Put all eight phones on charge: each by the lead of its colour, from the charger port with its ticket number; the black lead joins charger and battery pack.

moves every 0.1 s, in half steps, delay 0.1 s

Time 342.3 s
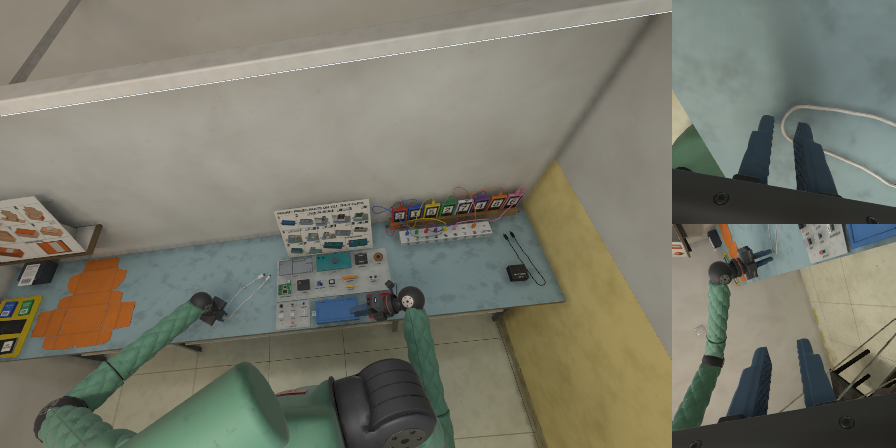C559 R484785324410543496543590490024e546799207 L332853343500600500546500589014e277743244

L504514498
L501504498500500500500
L503500499
hold
hold
L501496498500500500495
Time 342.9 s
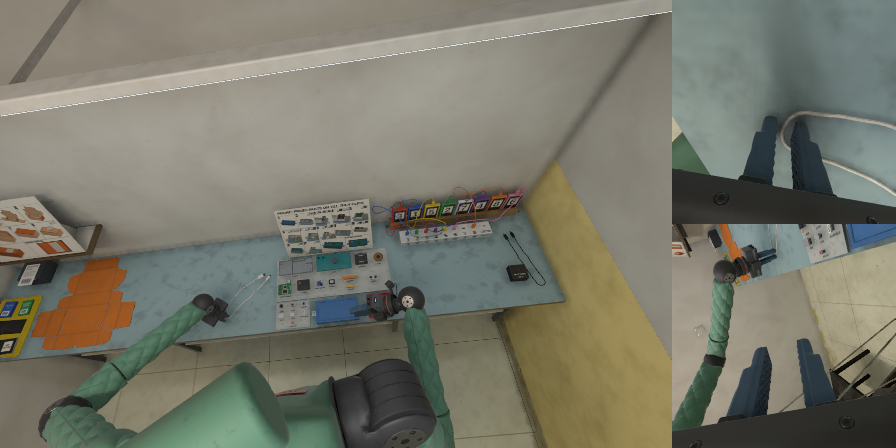C559 R484785324410543496543590490024e546799207 L332857343500600500546500589014e278745244

hold
hold
L503498499500500500497
hold
L503498499500500500497
hold
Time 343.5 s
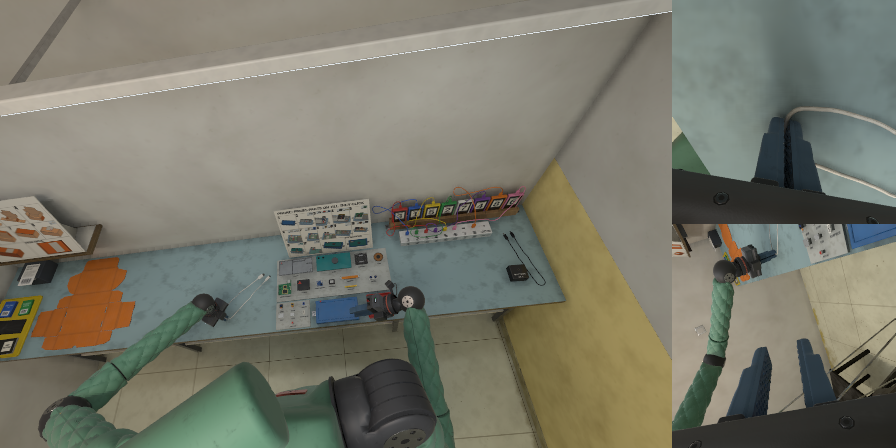C559 R484785324410543496543590490024e546799207 L332857343501600500546500589003e278745244

hold
L501498498502500501505
hold
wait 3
L503494499
L503490499
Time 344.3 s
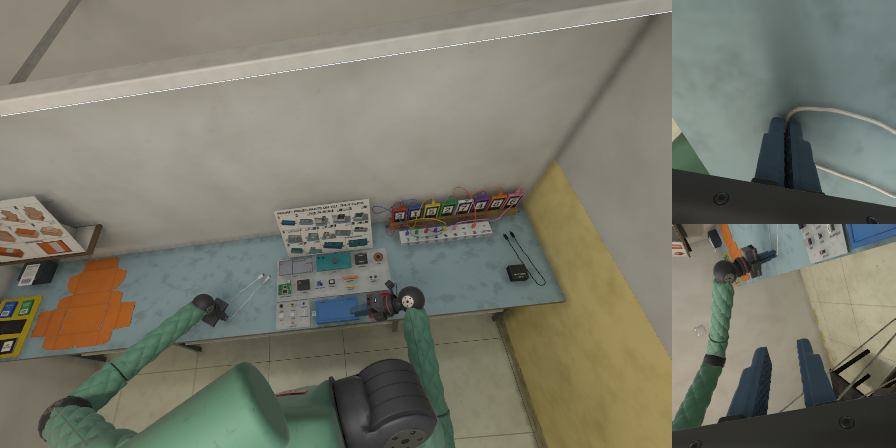C559 R484785324410543496543590490024e546799207 L332857343500600501547499589003e278745244

L504482505
L506472509
L510460514
L514450519
L517436525
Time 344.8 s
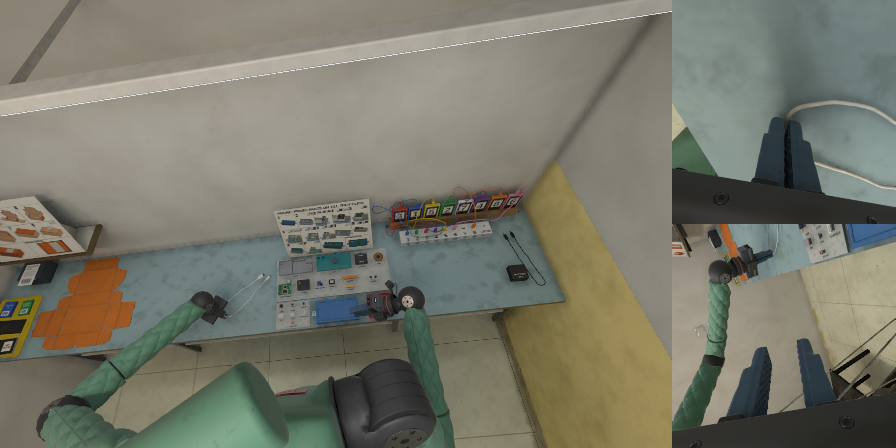C559 R484785324410543496543590490024e546799207 L333851345500600501546499589003e278743245

L521426530e497482529
L521414533e497478534
L523408534e496478531
L523398534
L522396529
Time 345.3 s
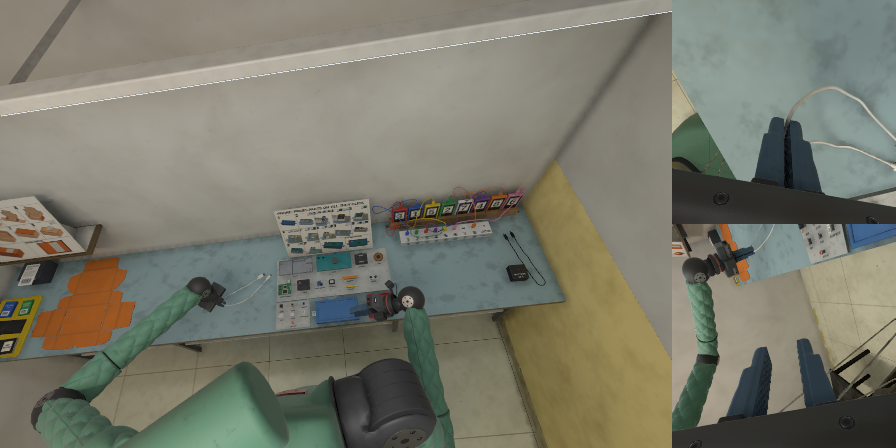C559 R484785324410543496543590490024e546799207 L338831354500600501546499589003e276738250

L518390524
L514392519
L510388514e490464522
L509388508e488460521
L505390503e488462514
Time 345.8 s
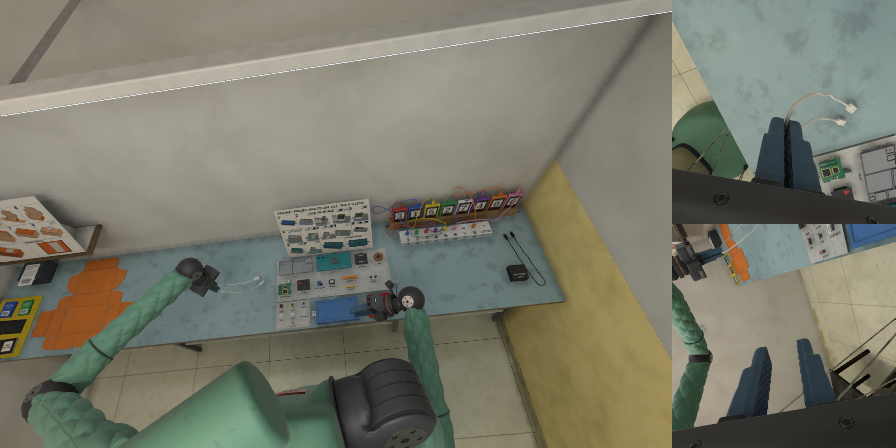C559 R484785324410543496543590490024e546799207 L342803360500600501547499589003e273730255

L500394500
L496406495
L494418491
L494434491
L492446490
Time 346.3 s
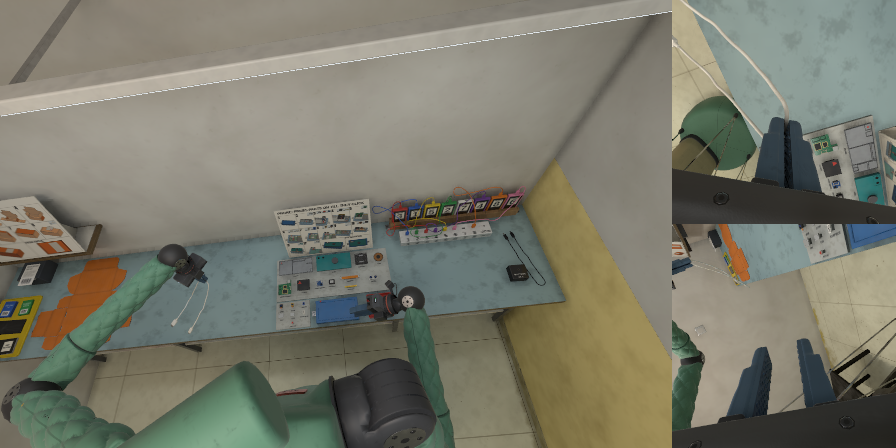C559 R484785324410543496543590490024e546799207 L341779360500600501547499589003e270720256

L492458490
L493472493
L496484492
L497490493
hold
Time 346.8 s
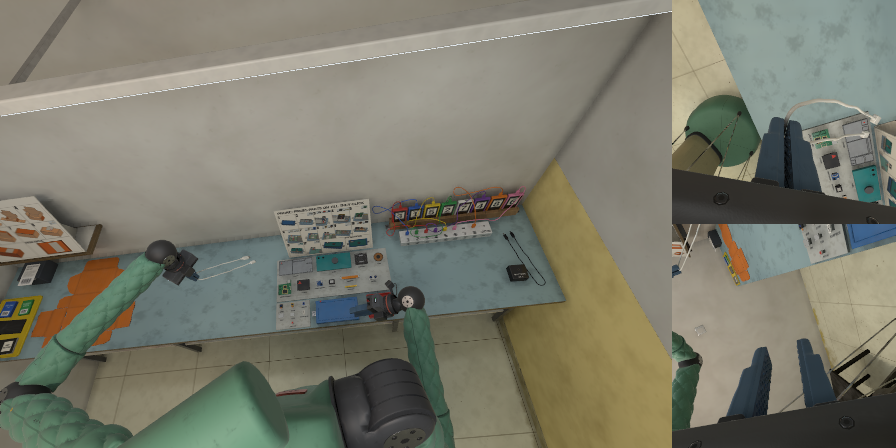C559 R484785324410543496543590490024e546799207 L339768358500600501546499589003e268716254

hold
hold
hold
hold
hold
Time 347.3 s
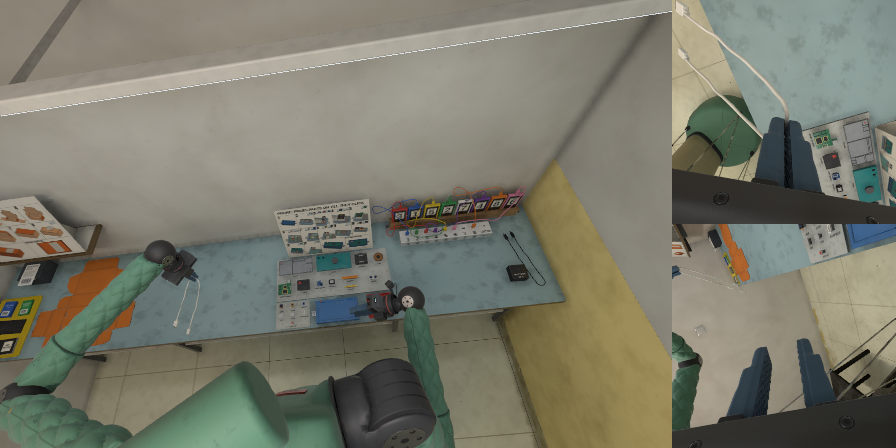C559 R484785324410543496543590490024e546799207 L338767357500600501546499589003e267716253

B500497497
B501489489
B503480480
L511494502499500502500 B504472472
B504465465
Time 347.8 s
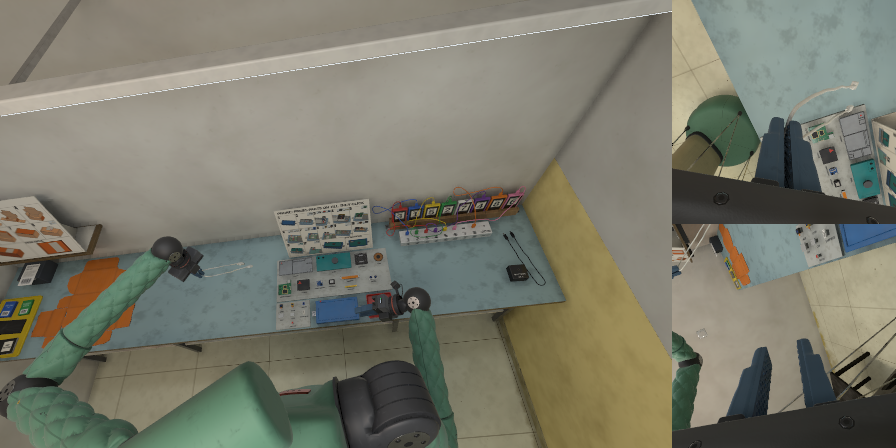C559 R491784324410543499543590489024e550799206 L346767362501600501549499587003e273716262

B504457457
B505451451
B505445445
B505442442
B505438437
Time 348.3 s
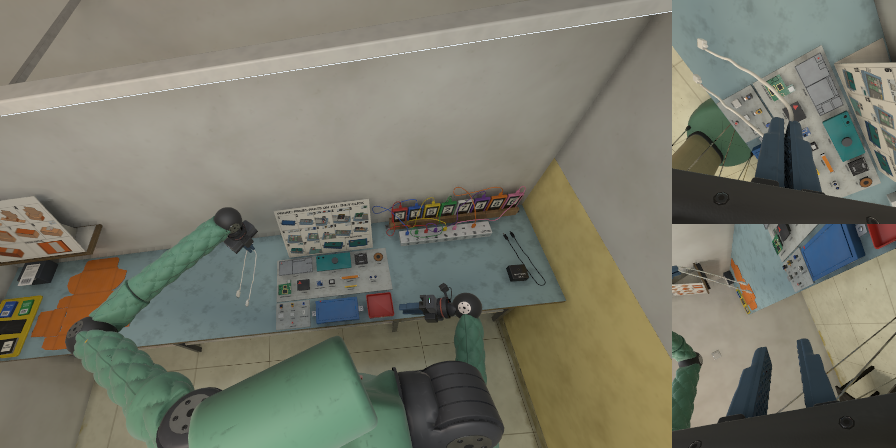C559 R532785325411543514540590481024e570799198 L396767387500600500563500578003e306716299

B506437437
B506436436
B505436436
B505437437
B505441441
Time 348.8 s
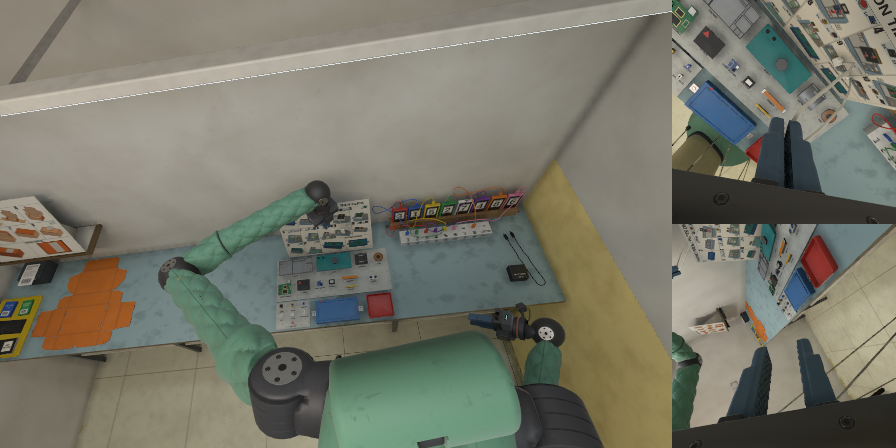C559 R583785315416543533535590473024e595799180 L463767405500600500578500562003e362716341

B505445445
B505451451
B504457457
B504463463
B503471471
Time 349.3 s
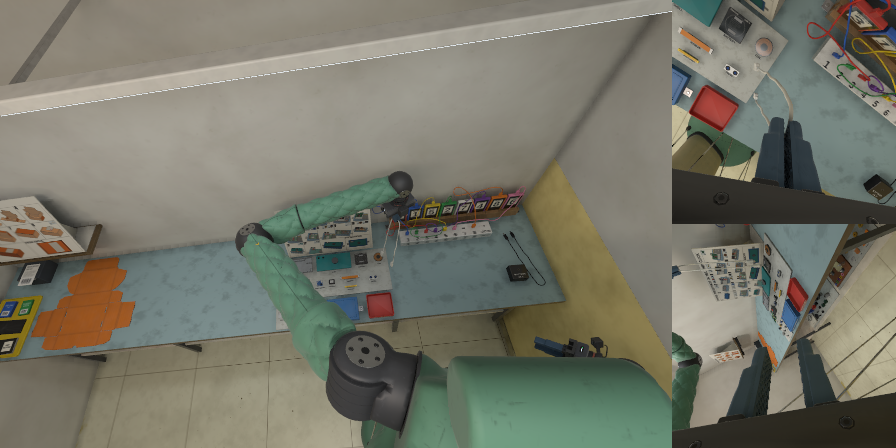C559 R633785293425543550528590466024e612799162 L535767407500600500590500544003e415716365

B502480480
B502488488
hold
hold
hold
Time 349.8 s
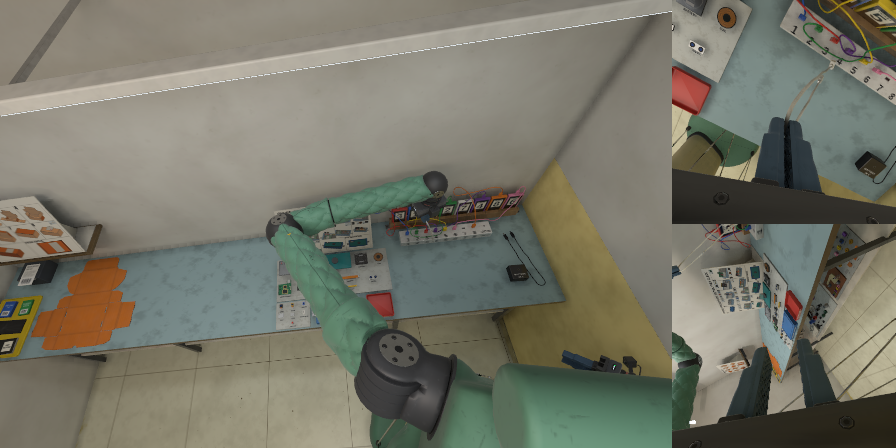C559 R647785285429543555526590464024e617799155 L557767405500600500593500537003e435716371

hold
hold
hold
hold
hold
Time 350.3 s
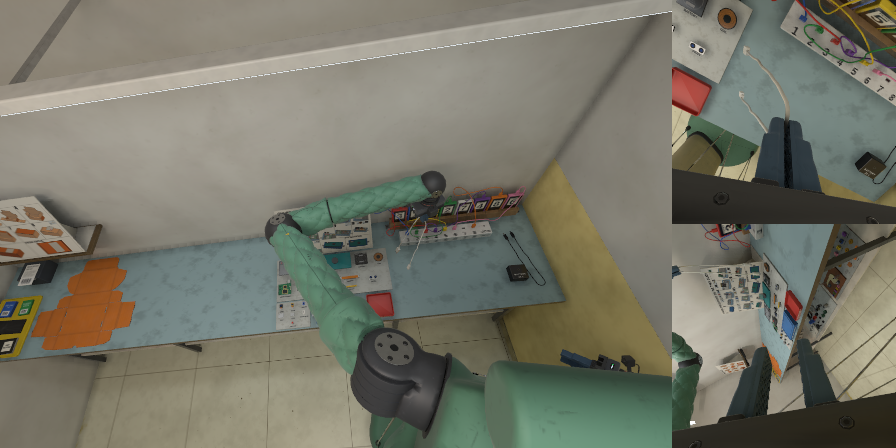C559 R646785285429543555526590464024e617799155 L556767405500600500593500537003e435716372

hold
hold
hold
hold
hold
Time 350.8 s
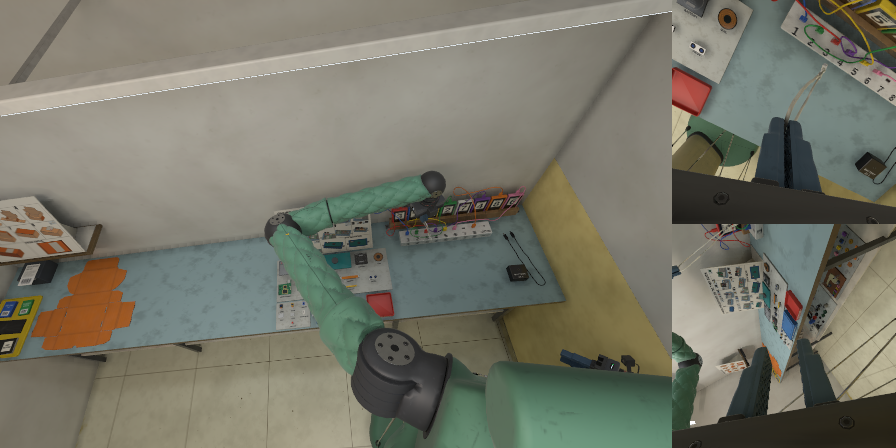C559 R646785285429543555526590464024e617799155 L556767405500600500593500537003e435716371

hold
L504496498
L508496497
L516498500
L524498501
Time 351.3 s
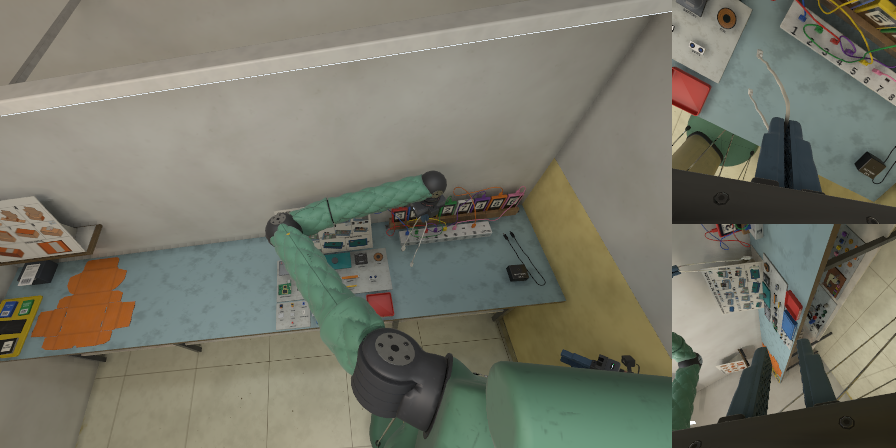C559 R646785285429543555526590464024e617799155 L557767405500600500593500537003e435716372

L539498503500498500500
L551498506
L563500508500496500500
L572500509502494500500
L588500511502494500500
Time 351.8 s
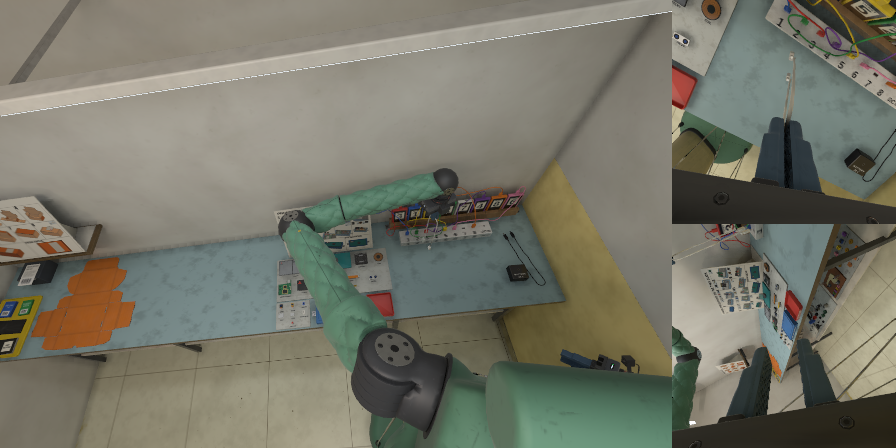C559 R646785285429543555526590464024e617799156 L566767407500600500592500538003e446720377

L598500514502494500500e601522534
L609502515500492500500e611518535
L617504518500490500500e621518532
L623506517502490500500e626518525
L627506517502490500500e631516520
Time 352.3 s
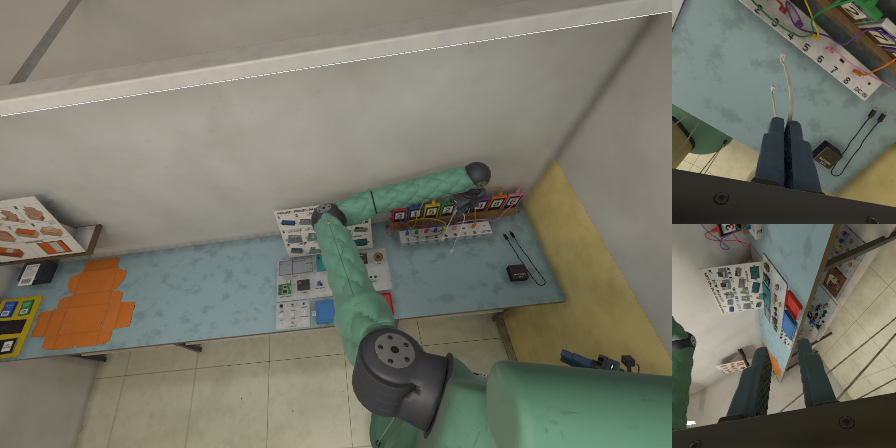C559 R646785285429543555526590464024e617799155 L592769412500600499589500545003e473726385

L625506517502492500500e631512514
L625510515502492498500e632510508
L622516513502492498500e629506502
L614522508502494500500
L595528503502496500500
